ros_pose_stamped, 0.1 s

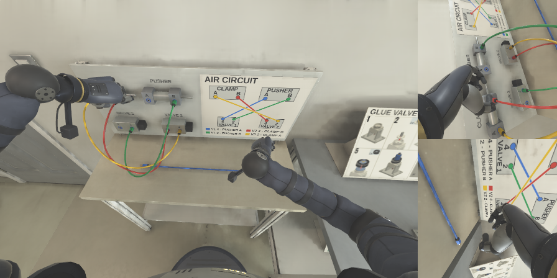R 488 -230 119, 15 -72 -68, 98 20 0, 17, tips 17 25 106, 17 70 108, 6 43 74, -10 40 66, -21 39 60. L 554 316 311, 57 34 -75, -44 89 7, 17, tips 17 -24 107, 17 -69 108, 6 -43 75, -10 -40 66, -21 -39 59. Base. Camera 127 2 651, 64 1 -77, 2 -100 0
right_pose: {position: {x: 0.4878, y: -0.2301, z: 0.1190}, orientation: {x: 0.578, y: 0.711, z: -0.252, w: 0.311}}
right_gripper: {position: 0.0171}
right_thumb: {thumb_x: 0.0170, thumb_y: 0.0245, thumb_z: 0.1064}
right_index: {index_x: 0.0169, index_y: 0.0698, index_z: 0.1075}
right_middle: {middle_x: 0.0060, middle_y: 0.0434, middle_z: 0.0739}
right_ring: {ring_x: -0.0100, ring_y: 0.0402, ring_z: 0.0659}
right_little: {little_x: -0.0210, little_y: 0.0389, little_z: 0.0596}
left_pose: {position: {x: 0.5544, y: 0.3158, z: 0.3110}, orientation: {x: -0.201, y: 0.913, z: 0.111, w: 0.337}}
left_gripper: {position: 0.0170}
left_thumb: {thumb_x: 0.0172, thumb_y: -0.0244, thumb_z: 0.1066}
left_index: {index_x: 0.0170, index_y: -0.0694, index_z: 0.1079}
left_middle: {middle_x: 0.0064, middle_y: -0.0434, middle_z: 0.0746}
left_ring: {ring_x: -0.0100, ring_y: -0.0400, ring_z: 0.0660}
left_little: {little_x: -0.0211, little_y: -0.0395, little_z: 0.0590}
base: {forward: 0.0000, left: 0.0000, turn_left: 0.000}

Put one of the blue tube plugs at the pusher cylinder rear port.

right_pose: {position: {x: 0.4819, y: -0.2727, z: 0.0922}, orientation: {x: 0.622, y: 0.665, z: -0.283, w: 0.301}}
right_gripper: {position: 0.0172}
right_thumb: {thumb_x: 0.0172, thumb_y: 0.0237, thumb_z: 0.1058}
right_index: {index_x: 0.0174, index_y: 0.0704, index_z: 0.1075}
right_middle: {middle_x: 0.0057, middle_y: 0.0433, middle_z: 0.0742}
right_ring: {ring_x: -0.0100, ring_y: 0.0410, ring_z: 0.0662}
right_little: {little_x: -0.0207, little_y: 0.0388, little_z: 0.0596}
left_pose: {position: {x: 0.5541, y: 0.2636, z: 0.3109}, orientation: {x: -0.247, y: 0.900, z: 0.122, w: 0.338}}
left_thumb: {thumb_x: 0.0170, thumb_y: -0.0239, thumb_z: 0.1068}
left_index: {index_x: 0.0170, index_y: -0.0693, index_z: 0.1078}
left_middle: {middle_x: 0.0064, middle_y: -0.0434, middle_z: 0.0747}
left_little: {little_x: -0.0208, little_y: -0.0396, little_z: 0.0587}
